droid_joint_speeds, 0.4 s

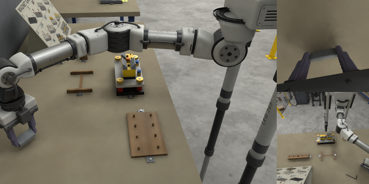R joints 17 92 -92 58 -87 89 -103, 892 131 34, 0 0 -100, -60 -80 0, 56. Torso joints 620. Base. Camera 611 727 608, -9 -81 -58, -99 10 2

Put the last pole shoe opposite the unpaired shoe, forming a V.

[0.31, 0.22, 0.13, 0.43, 0.15, 0.18, 0.79, 0.59, 0.000, 0.000, 0.000, 0.000]
